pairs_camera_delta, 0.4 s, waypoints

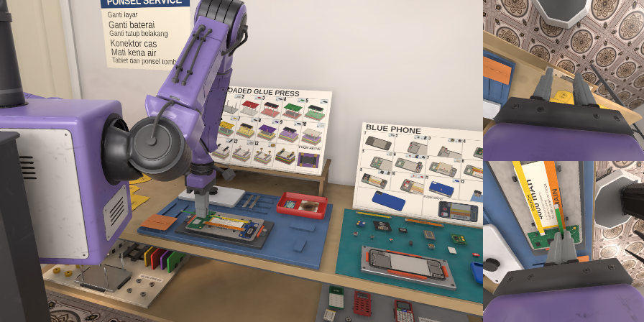R -112 145 1007, -3 95 32, -31 30 -90, 5. L -456 89 930, -1 95 32, -100 -2 2, 40. Camera 527, 1 -95 -32

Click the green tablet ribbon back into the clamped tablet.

R: position x=+56 y=+28 z=-38 rotation rx=+0.0 ry=+0.6 rz=-0.5 grip=-5 | L: position x=+0 y=+0 z=+0 rotation rx=+0.1 ry=+0.0 rz=+0.1
